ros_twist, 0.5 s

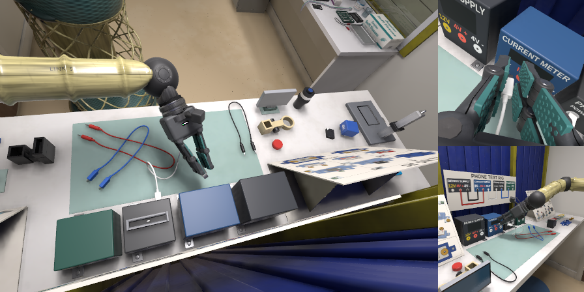R 887 -202 918, 81 -14 -57, -18 -98 -1, 15. Base. Camera 980 -389 1426, -17 45 -88, 73 65 20

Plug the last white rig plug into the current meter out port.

twist: {linear: {x: -0.044, y: -0.064, z: -0.043}, angular: {x: -0.11, y: -0.31, z: -0.61}}
gripper: {position: 0.008}
cmd_vel: {linear: {x: 0.000, y: 0.000}, angular: {z: 0.000}}
